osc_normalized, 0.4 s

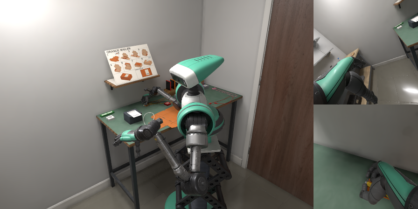R 438 -726 863, 34 24 -91, 57 -82 0, 10, tips 17 29 106, 18 64 108, 6 43 74, -10 40 66, -21 39 60. L 370 342 1129, 24 -13 -96, -84 46 -27, 96, tips 15 12 123, 21 -106 124, 4 -106 125, -13 -107 122, -28 -104 102. Base. Camera 157 1220 1763, 7 -91 -42, -100 -6 -4

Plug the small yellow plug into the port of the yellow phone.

[0.057, 0.046, -0.090, -0.006, 0.007, 0.005, 0.80, 0.000, 0.000, 0.000, 0.000, 0.000, 0.000, 0.000, 0.000, 0.000, 0.000, 0.000, 0.000, 0.000, 0.000, 0.000, 0.000, 0.000, 0.000, 0.000, 0.000, 0.000, -1.00, 0.000, 0.000, 0.000, 0.000, 0.000, 0.000, 0.000, 0.000, 0.000, 0.000, 0.000, 0.000, 0.000, 0.000, 0.000, 0.000, 0.000, 0.000]
